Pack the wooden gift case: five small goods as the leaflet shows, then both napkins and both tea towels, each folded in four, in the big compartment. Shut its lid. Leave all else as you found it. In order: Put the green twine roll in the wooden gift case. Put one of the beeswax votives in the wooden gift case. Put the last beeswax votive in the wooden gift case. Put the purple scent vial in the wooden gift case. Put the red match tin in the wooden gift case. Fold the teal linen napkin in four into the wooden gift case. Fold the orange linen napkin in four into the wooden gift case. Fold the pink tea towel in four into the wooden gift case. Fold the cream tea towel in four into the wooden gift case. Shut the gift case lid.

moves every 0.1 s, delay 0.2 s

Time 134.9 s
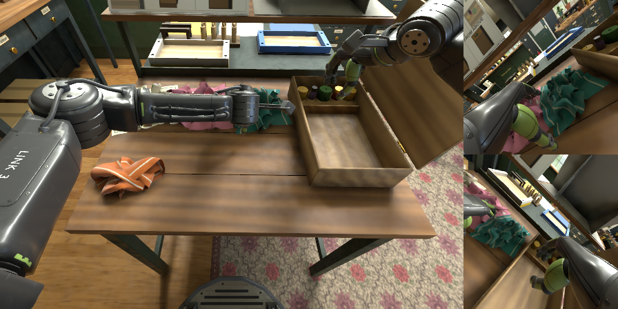C552 R569578365499600508484492598040t515519624i524575625m506574625r491540566l479539560e625558283 L514609377500595531499531405096t515512623i521398626m504394626r488393622l472396603e445556315 E500552

L502504504t500486501i500510500m500511500r500511500l501508504
L502504505t500491499i500509499m500511499r500511500l501509503
L502505506501500500500t500492500i500510500m500511500r500511500l500511502
L502506506t500495500i500503500m500510500r500510500l500508501
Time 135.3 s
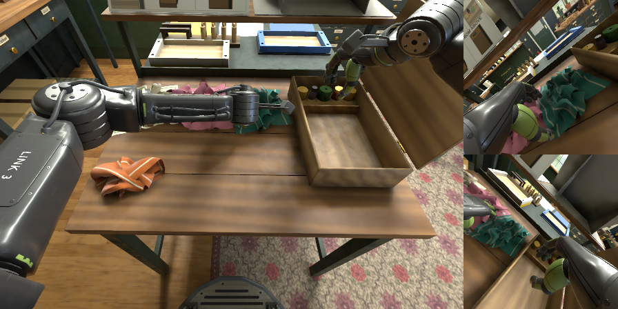C552 R569578365499600508484492598040t515519624i524575625m506574625r491540566l479539560e625558283 L515610379500595531499531405073t515495625i521409626m504406626r488406622l473406607e445556315 E500552

L502506505t500496500i500504500m500505500r500505500
L501506505i500501500m499500500r500502500
L501507504t500489499i500507500m500501500
L501508504t500497500i500502500m500502500
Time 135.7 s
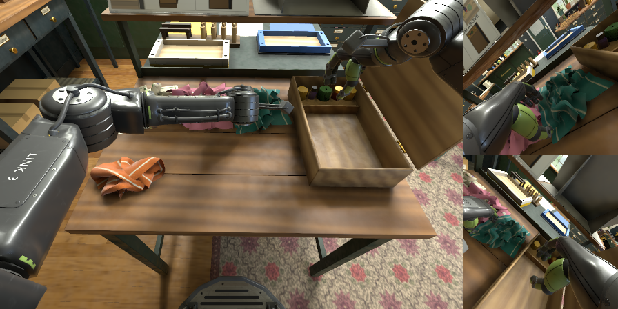C552 R569578365499600508484492598040t515519624i524575625m506574625r491540566l479539560e625558283 L515612381500595531499531405057t515489625i521416626m504417625r488417622l473416609e447558315 E500552

L502508502t500502500m500502500
L502508501i500498500
L501509500t500504500
L501509500
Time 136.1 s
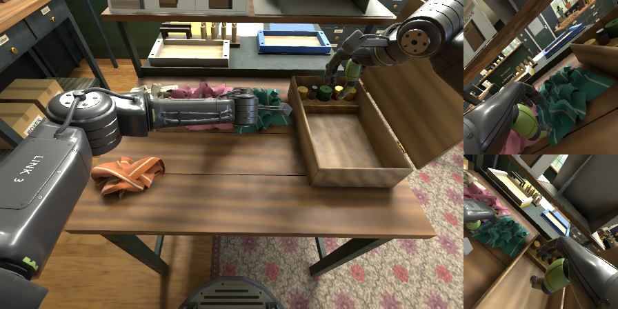C552 R569578365499600508484492598040t515519624i524575625m506574625r491540566l479539560e625558283 L515615383501595531499531405052t515486624i521419626m504418625r488417622l473416609e448560315 E500552

L501509500
L501508500
L501507499
L501505499
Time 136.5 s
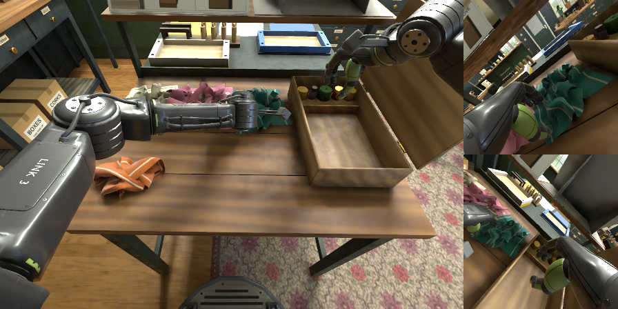C552 R569578365499600508484492598040t515519624i524575625m506574625r491540566l479539560e625558283 L515619383501595531499531405055t515488624i521418626m504418625r488417622l473416609e448562314 E500552

L501503499
hold
hold
hold
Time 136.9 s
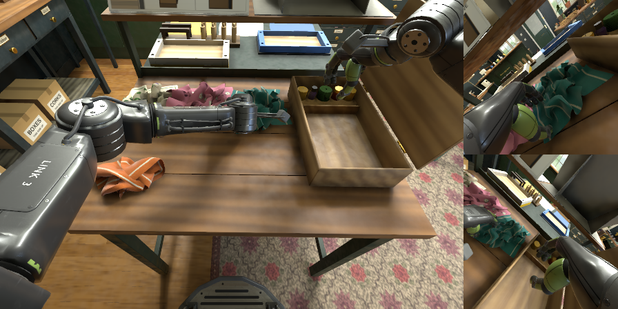C552 R569578365499600508484492598040t515519624i524575625m506574625r491540566l479539560e625558283 L515621383501595531499531405055t515488624i521418626m504418625r488417622l473416609e449564314 E500552

hold
L501501499
L501503499
L501504499
L501504500
L501504500
L501504499
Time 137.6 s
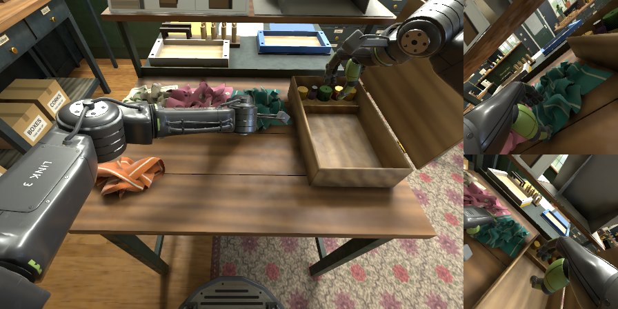C552 R569578365499600508484492598040t515519624i524575625m506574625r491540566l479539560e625558283 L515622383501595531499531405055t515488624i521418626m504418625r488417622l473416609e449564314 E500552

L501503499
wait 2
L501503498
L500502496
L499502493
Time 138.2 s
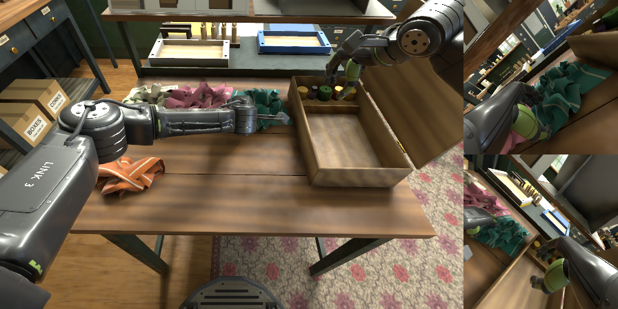C552 R569578365499600508484492598040t515519624i524575625m506574625r491540566l479539560e625558283 L515622383501595531499531405054t515487624i521418626m504418625r488417622l473416609e449565314 E500552

L499502491t500503500
L499502489
L499502488t500504500
L499502489
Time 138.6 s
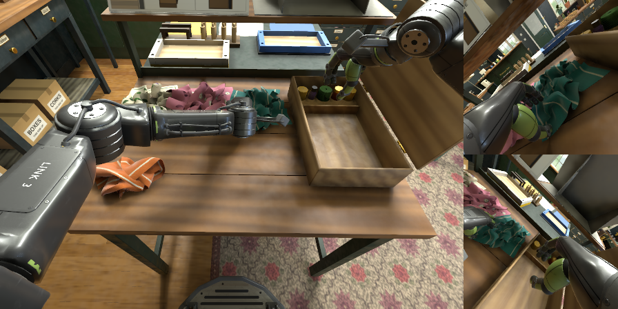C552 R569578365499600508484492598040t515519624i524575625m506574625r491540566l479539560e625558283 L515622381501595531499531405053t515486624i521418626m504418625r488417622l473416609e447565314 E500552

L499502489
L499502489
L499502488t500504501
L499502488
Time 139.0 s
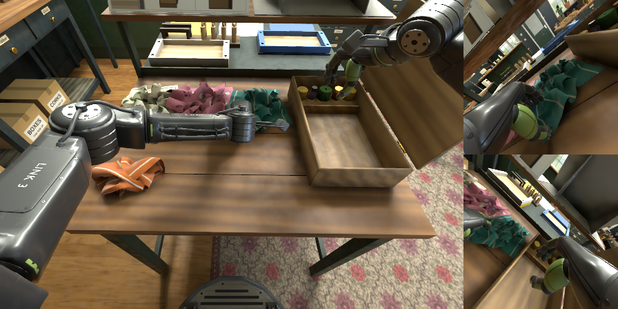C552 R569578365499600508484492598040t515519624i524575625m506574625r491540566l479539560e625558283 L514622377501595532499532405054t515487624i521418626m504418625r488417622l473416609e445565314 E500552

L499502488t500505500
L499502489
L499502489
L499502488
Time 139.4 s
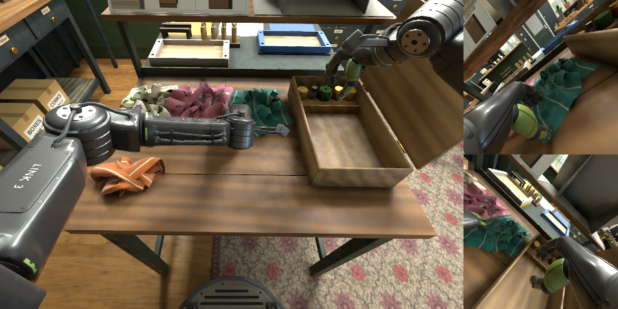C552 R569578365499600508484492598040t515519624i524575625m506574625r491540566l479539560e625558283 L513622372501595532499532405054t515487625i521418626m504418625r488417622l473416609e443566313 E500552

L499502488t499504500
L499502490500500501500
L499502492
L499502494
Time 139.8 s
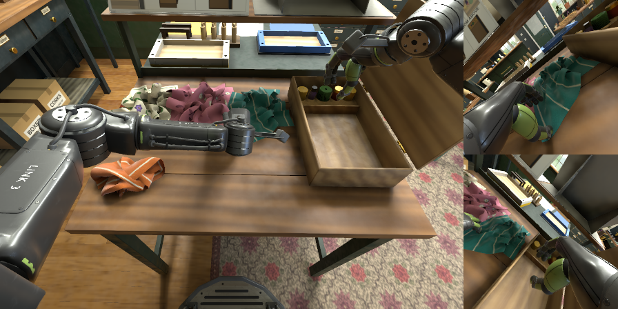C552 R569578365499600508484492598040t515519624i524575625m506574625r491540566l479539560e625558283 L512622367501595532499532405055t515489624i521418626m504418625r488417622l473416609e441566313 E500552

L500502497t500503500
hold
Lt500502500
hold
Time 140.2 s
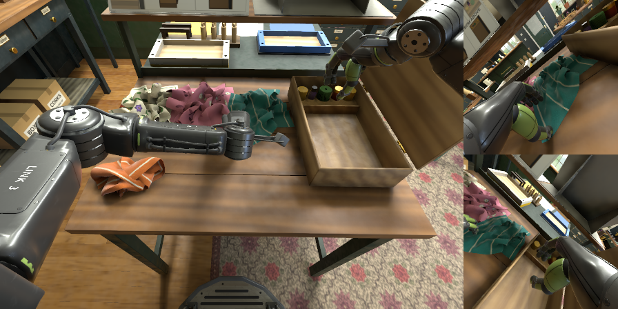C552 R569578365499600508484492598040t515519624i524575625m506574625r491540566l479539560e625558283 L512622365500595531499531405056t515489624i521418626m504418625r488417622l473416609e440566313 E500552

L501502499499500500500
L501503500497500500500
L501503501494500500500
L501503501491500500500t500502500
L501504501490500500500
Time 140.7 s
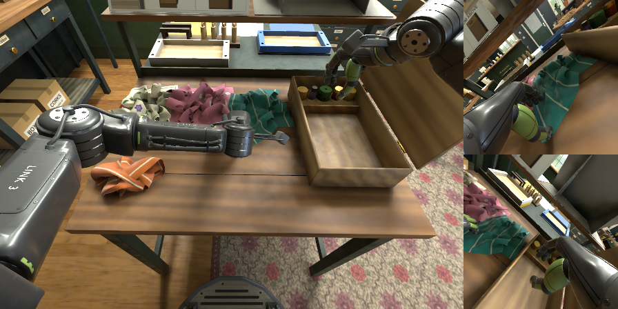C552 R569578365499600508484492598040t515519624i524575625m506574625r491540566l479539560e625558283 L512622365500596528499528404055t515489624i521418626m504418625r488417622l473416609e440566313 E500552

L501504501490500500500
L501503501490500500500
L501503501490500500500e498493501
L501503501491500500500
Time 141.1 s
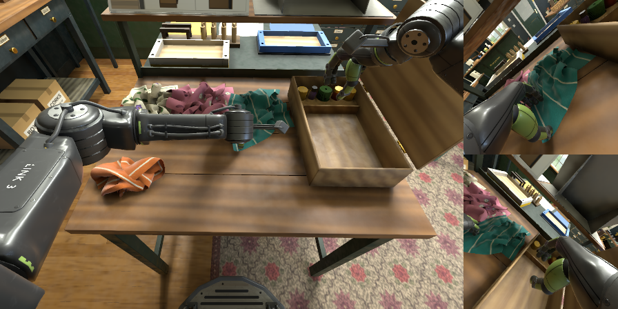C552 R569578365499600508484492598040t515519624i524575625m506574625r491540566l479539560e625558283 L512624365500599513499513401055t515489624i521418626m504418625r488417622l473416609e441565313 E500552

L501502501493500501500t500500501
L501501500495500500500t500498500
L501500500
Lt500497500i500501500m500501500r500506500l500506500
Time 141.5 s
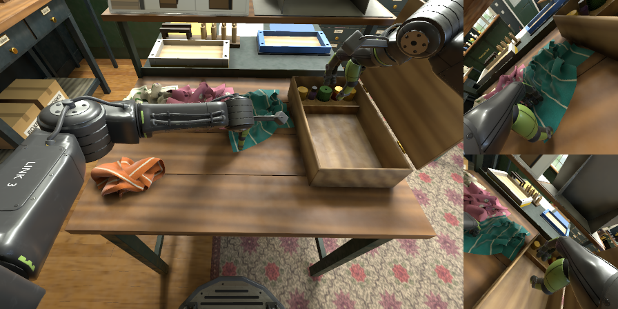C552 R569578365499600508484492598040t515519624i524575625m506574625r491540566l479539560e625558283 L512625366500600501499501400057t515490625i521418626m504418625r488417622l473416609e443564314 E500552

Lt500499500i501500500m500499500r500501500l499500500
Lm500499500l500498500
L501500500t500501500l500497500
L501498501
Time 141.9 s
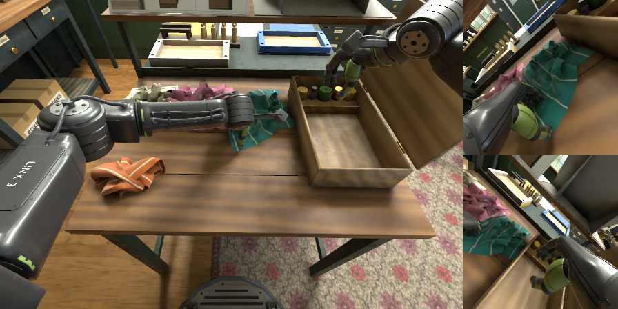C552 R569578365499600508484492598040t515519624i524575625m506574625r491540566l479539560e625558283 L512625366500600500499500400054t515488625i521418626m504418625r488420622l472418609e443563314 E500552

L502497502501500501500i499500500
L502499503
L502501504
L501503502
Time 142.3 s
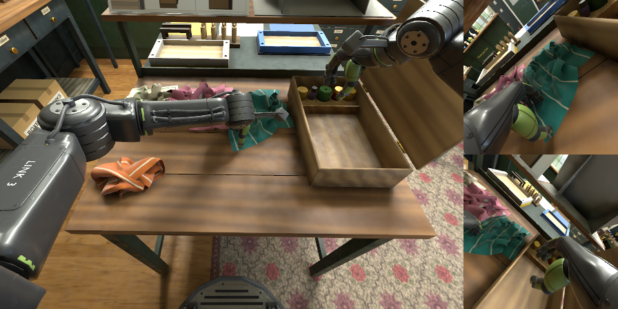C552 R569578365499600508484492598040t515519624i524575625m506574625r491540566l479539560e625558283 L512624367500600501499500400055t515488625i521418626m504418625r488418622l472416609e443563314 E500552

L501504500
hold
hold
hold
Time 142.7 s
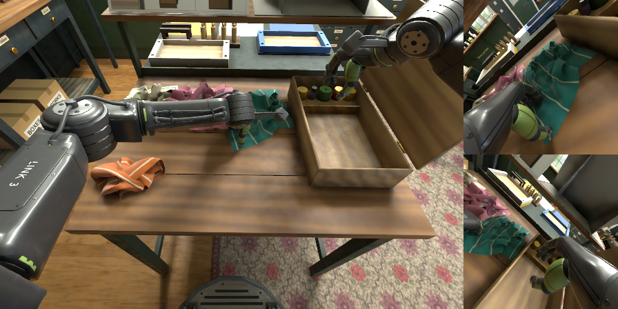C552 R569578365499600508484492598040t515519624i524575625m506574625r491540566l479539560e625558283 L512625368500600501499501400055t515488625i521418626m504418625r488418622l472416609e444563314 E500552

hold
hold
L502500499
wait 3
L501502499
L501503499
L501504499
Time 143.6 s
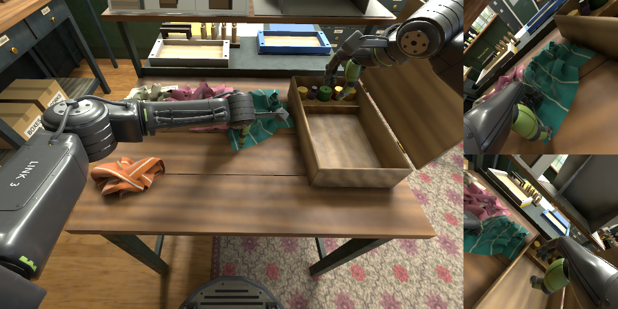C552 R569578365499600508484492598040t515519624i524575625m506574625r491540566l479539560e625558283 L512625368500600501499501400055t515488625i521418626m504418625r488418622l472416609e444564314 E500552

L501505499
hold
L501506499
hold
L500505499t501499500
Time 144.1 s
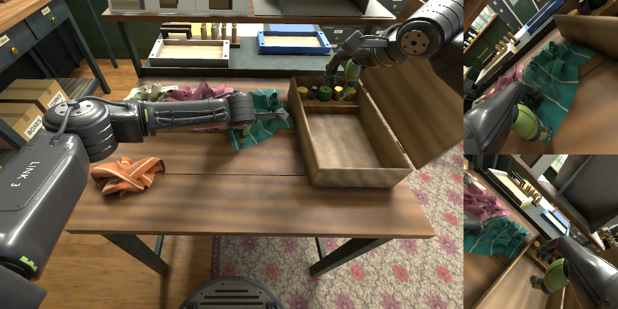C552 R570578365499600508484492598040t515519624i524575625m506574625r491540566l479539560e625558283 L513625368500600500499500400056t514489624i521418626m504418625r488418622l472416609e444564314 E500552

Li501500500
hold
Lt502499500
hold
Lt502498500i500500499
Lt501488500i500512500m500512500r500512500l500512500
Lt500488500
Lt500488500i500512500m500512500r500513500l500511500
Lt500489500i500511500m500511500r500506500l500507500
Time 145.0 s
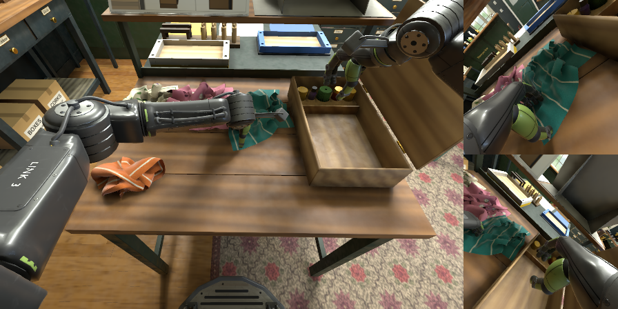C552 R569578365499600508484492598040t515519624i524575625m506574625r491540566l479539560e625558283 L513625368500600500499500400052t515488624i521421625m504420626r488421622l472419609e444564314 E500552

Lt500490500i500506500m500505500r500506500
Lt501490500i500506500m500505500r500504500l500505500
Lt502489497i499508498m500504499r500509500l500509500
Lt503479493i499514496m500509497r500508500l500509500
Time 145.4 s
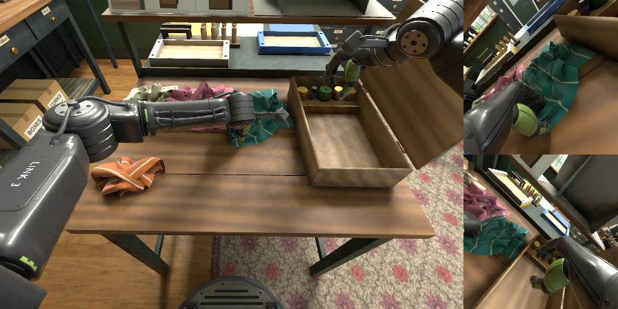C552 R569578366499600508484492598040t515519624i524575625m506574625r491540566l479539560e625558283 L513625368500600501499501400025t514476625i521435626m504435626r488434622l472432609e444564314 E500552

Lt503476491i499515495m500509497r500507499l501507500
Lt501487495i500508497m500505498
L501504498t501494498i500506498m500502500r500503500l500503500
Lt500499500i500504499m500501500
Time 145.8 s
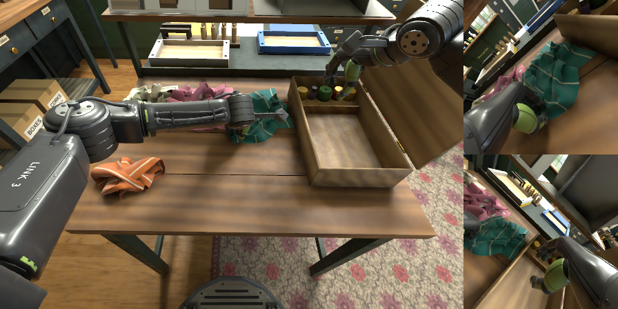C552 R569578365499600508484492598040t515519624i524575625m506574625r491540566l479539560e625558283 L513626368500600501499501400001t516460621i521444623m504444623r488443622l472441609e444564314 E500552

L501505498t500502501i500502500m500500501r500502500l500502500
Lt499503502i500501501r500502500l500502500
Lt499504502
Lm500500501r500502500l500502500
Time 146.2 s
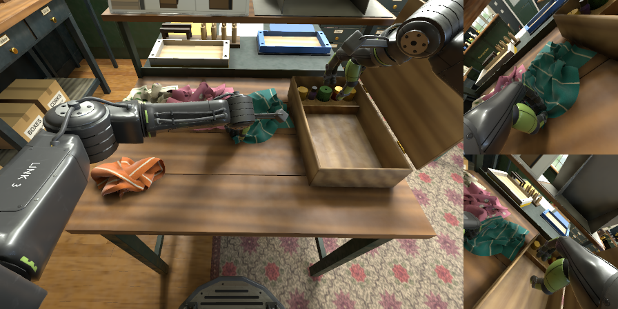C552 R569578365499600508484492598040t515519624i524575625m506574625r491540566l479539560e625558283 L513626368500600501499501400002t516462622i521446624m504444624r488447622l472445609e444564314 E500552

Lt500503501m500501501r500502500
Ll500502500
L501505498t500496499i500503500m500502500
Lt501486495i499508497m500504498r500501500
L501504498t503476490i499513495m501507497
Lt503476490i499513495m501507497r500501500l501501500
L500504498r500501500
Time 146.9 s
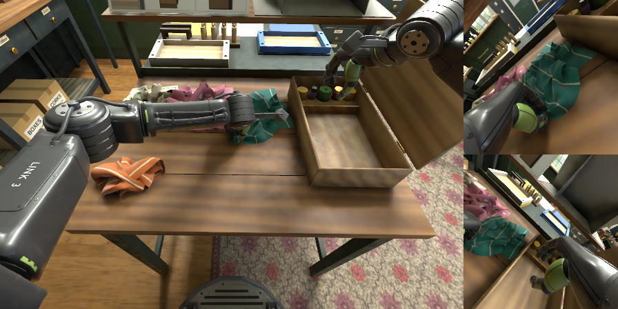C552 R569578365499600508484492598040t515519624i524575625m506574625r491540566l479539560e625558283 L513625368500600501499501400000t515462623i521447624m504446624r488449622l472448609e444564314 E500552

L500504498t504476489i499515494m500507497r500502500l500502500
Lm500508497r500502500l500502500
Lt504475489i500516494r500502500
Lm501508497l500501500
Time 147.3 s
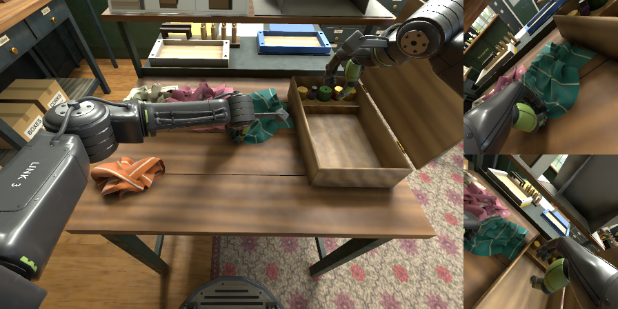C552 R569578365499600508484492598040t515519624i524575625m506574625r491540566l479539560e625558283 L513625368500600501499501400000t514461623i520447625m504447624r488451622l472449609e444564314 E500552

Lt504474488i499516493m501508496
Lm501508496
L501504498t503475488
Li493513494
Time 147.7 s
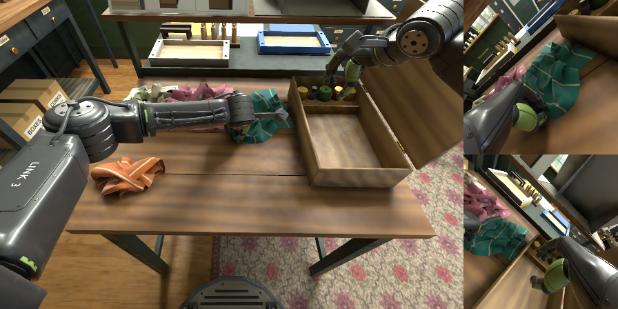C552 R569578365499600508484492598040t515519624i524575625m506574625r491540566l479539560e625558283 L513625368500600501499501400000t515460623i525449625m504449625r488453622l472451609e444564314 E500552

hold
Li495515494
Li499517493m500509496
L499502499
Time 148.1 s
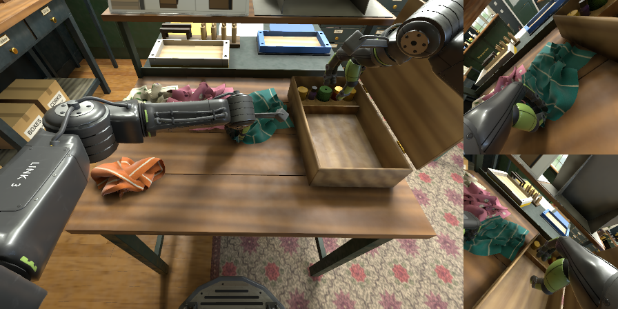C552 R569578365499600508484492598040t515519624i524575625m506574625r491540566l479539560e625558283 L513625368500600501499501400000t513459623i521448625m505448625r488453622l472451609e444564314 E500552

L499499499t507474488
L499494498499500500500i501518492
L500490498m500511495
L500489498
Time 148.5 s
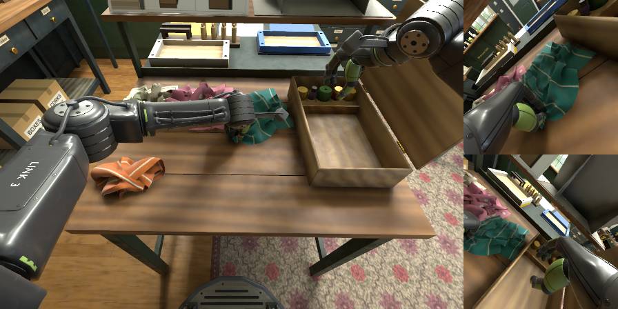C552 R569578365499600508484492598040t515519624i524575625m506574625r491540566l479539560e625558283 L512625368500600501499501400000t512460623i519448626m504447626r488453622l472451609e444564314 E500552

L500489499
L500488499
L500489499499500500500t507473488
L501492499
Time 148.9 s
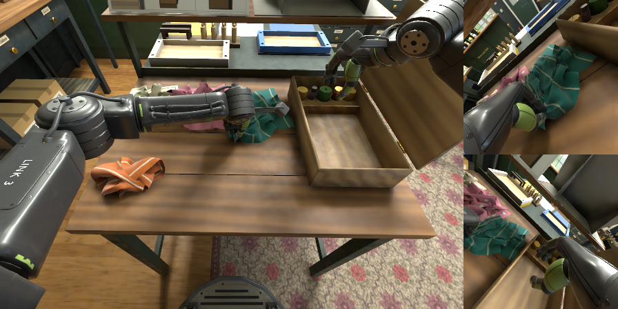C552 R569578365499600508484492598040t515519624i524575625m506574625r491540566l479539560e625558283 L512620367500600500499500400000t512460623i518448626m502449626r488453622l472451609e443562314 E500552

L501495499
Li501519492m503510495
hold
hold
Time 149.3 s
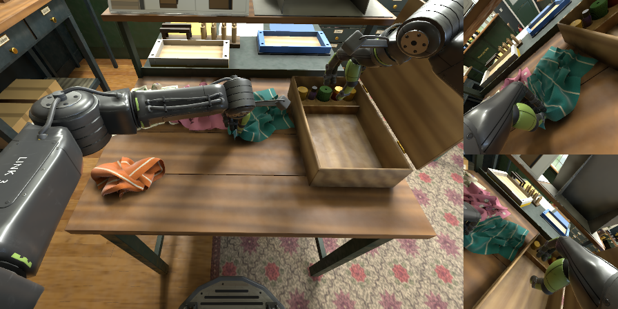C552 R569578365499600508484492598040t515519624i524575625m506574625r491540566l479539560e625558283 L512616367500600499499499400000t512460623i518448626m502449626r488453622l472451609e442560314 E500552

Lm501511494
L500500498
L498501493
L496501487
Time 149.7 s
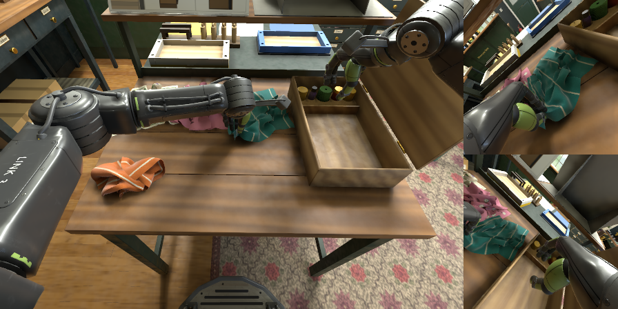C552 R569578365499600508484492598040t515519624i524575625m506574625r491540566l479539560e625558283 L512616367500600499499499400000t513460623i520448626m504448626r488453622l472451609e442560314 E500552

L495502480t506472487
L493502476e478498496
L491503474e478496496
L491502475e478499495
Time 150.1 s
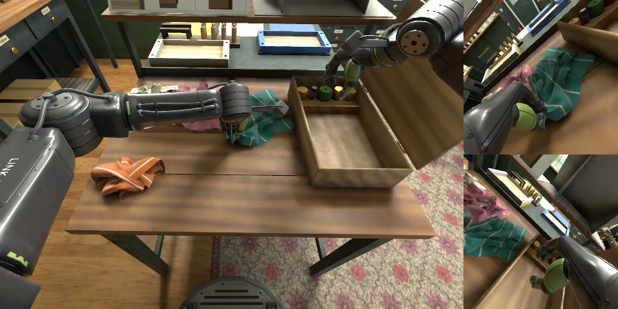C552 R569578365499600508484492598040t515519624i524575625m506574625r491540566l479539560e625558283 L509616361500600499499499400000t512460623i520448626m503449626r488453622l472451609e439560314 E500552

L491503475500500500500e478503494
L490503475e479500494
L488503476500500501500e476500493
L486502477e476501492
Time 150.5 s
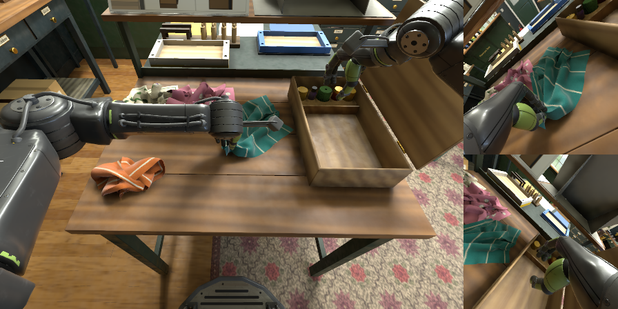C552 R569578365499600508484492598040t515519624i524575625m506574625r491540566l479539560e625558283 L505617350500600500499500400000t512460623i520448626m503448626r488453622l472451609e432560312 E500552

L486502478e475502491
L485502478e475498491
L484502479
L483502480
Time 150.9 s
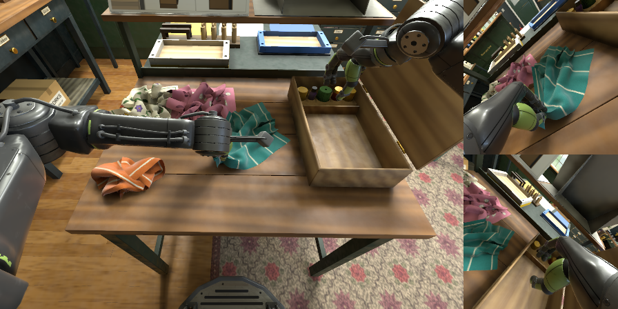C552 R570578365499600508484492598040t515519624i524575625m506574625r491540566l479539560e625558283 L499618341500600500499500400000t512460623i520448626m503448626r488453622l472451609e425561310 E500552

L483502480
L483503479
L483503479
L485502481
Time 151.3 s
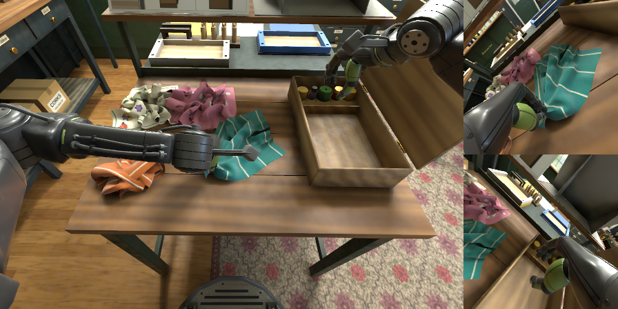C552 R570578365499600508484492598040t515519624i524575625m506574625r491540566l479539560e625558283 L491618332500600500499500400000t512460623i520448626m503448626r488453622l472451609e418561307 E500552

L488501485
L492501489
L497501494
hold
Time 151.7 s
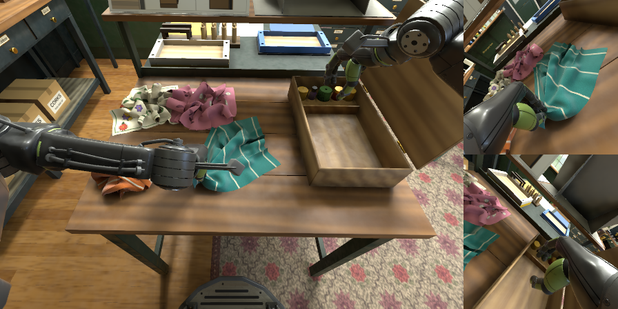C552 R570578366499600508484492598040t515519624i524575625m506574625r491540566l479539560e626558283 L485618325500600500499500400000t512460623i520448626m503448626r488453622l472451609e411562303 E500552

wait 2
Rt499495501i500506501m500503501r500499502
Rt499485502i499517502m499512502r499499518l501497507
Rt500476501i498522501m499521502r497517544l500503530
Rt501475498i497520498m498521501r497548552l496530547
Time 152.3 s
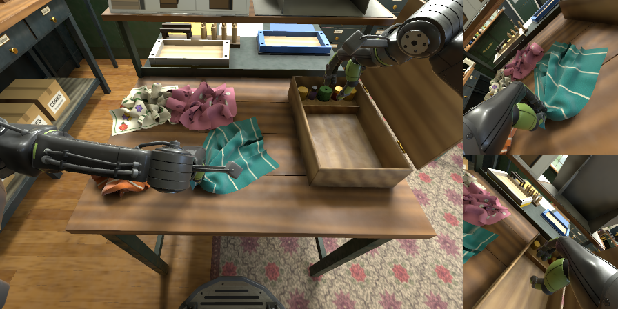C552 R570578366499600508484492598042t515518624i524576626m506575625r491540566l479539560e625558283 L484619324500600500499500400000t512460623i520448626m503448626r488453622l472451609e410562302 E500552

Ri498514496m498520498r498565533l491558536
Rt500492498m499512498r500542511l493559511
Rr501519499
Rr500509498l500513494
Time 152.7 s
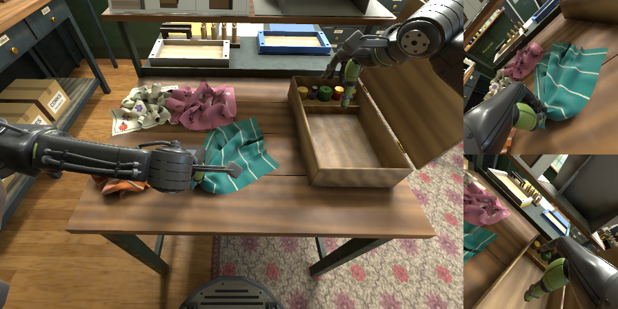C552 R570578366499600508484492598094t515491624i521600626m504600627r487583623l473568610e625558283 L484618324500600500499500400000t512460623i520448626m503448626r488453622l472451609e410562302 E500552

R499501498t500509501i500495500m500492500r500496499l501490504
R494504495500498500500t500512501i500491500m500488500r500490499l501490504
R488508492499495500500t500515501m500489500r500489500l501490504
R481512490498492499500t500512500i500496498m500489500r500489500l500487501
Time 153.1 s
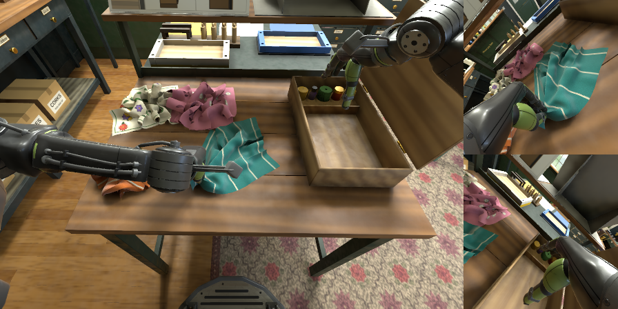C552 R569578365499600508484492598096t515490624i521599626m504604626r488603622l472599605e625558283 L484618324500600500499500400000t512460623i520448626m503448626r488453622l472451609e410562302 E500552

R475514487498491499500t500512500i500494499m500488500r500488500
R473515486498490499500t500512500i500490500m500488500r500489500
R474514486498490500500t500510500i500489500m500488500
R474514486498490500500t500503500i500490500m500495500r500495500
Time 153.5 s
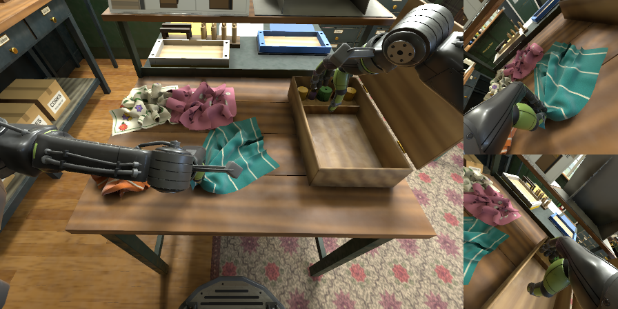C552 R561582361499600506474494596066t515508624i521590626m504588626r488586622l473579610e624560285 L484618324500600500499500400000t512460623i520448626m503448626r488453622l472451609e410562302 E500552

R474515486498490500500t500502500i500496500m500496500r500496500
R473515486498490499500
R474515486498490499500t500506499i500498499m500497499
R475517487498490500500t499500500i500499500m500499500
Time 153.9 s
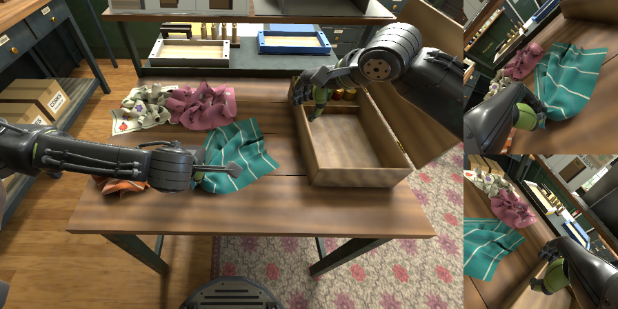C552 R549588356499600503460497592047t515516625i521577626m504578626r488578622l472578609e621563287 L484618324500600500499500400000t512460623i520448626m503448626r488453622l472451609e410562302 E500552

R477521488498491500500t499500500i500499500
R481525488499493500500t500499500e486507511
R485528490499496500500 L501501499
R489530492
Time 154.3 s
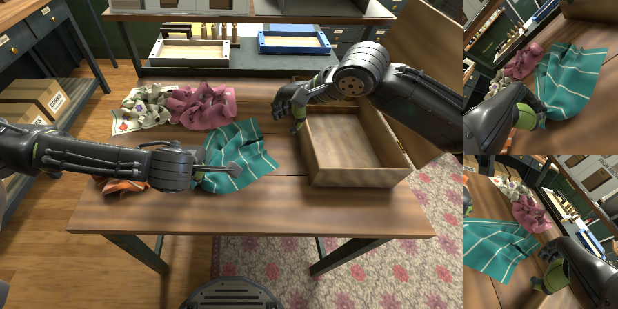C552 R538595350500600500447500585043t515518624i521576625m504576625r488577622l472578609e617566291 L484618324500600500499500400000t512460623i520448626m503448626r488453622l472451609e410562302 E500552

R492532493
R495533494
R496532494
R497526496
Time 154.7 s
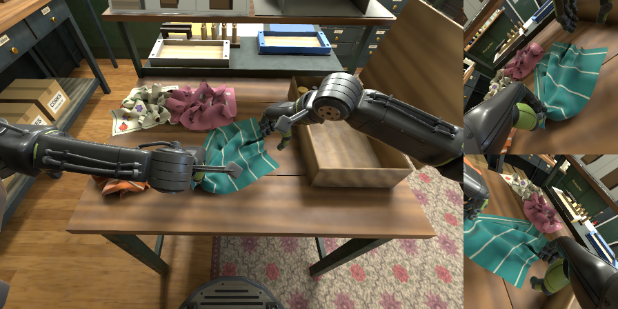C552 R532607347501600499444501583043t515518624i521576625m504576626r488577622l472578609e615572291 L484619324500600500499500400000t512460623i520448626m503448626r488453622l472451609e410562302 E500552

R498518497
R500509498
hold
hold
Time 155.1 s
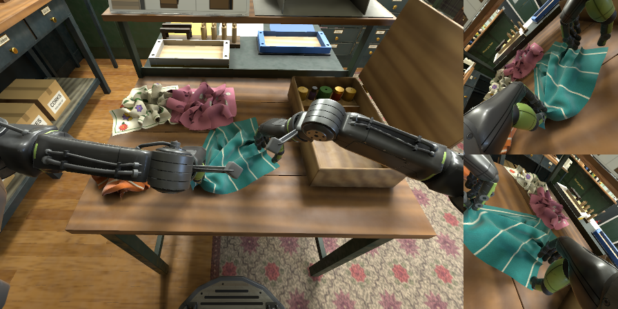C552 R530618345500600499444501583043t515518624i521576625m504576626r488577622l472578609e614577289 L484619324500600500499500400000t512460623i520448626m503448626r488453622l472451609e410562302 E500552

R502502499t500502500i500497500m500497500r500497500l500499500
R501504499i500498500m500499500r500496500l500496500
R501507498t500507499i500496499m500498499
R501509497t500502500i500499500m500499500l500498500
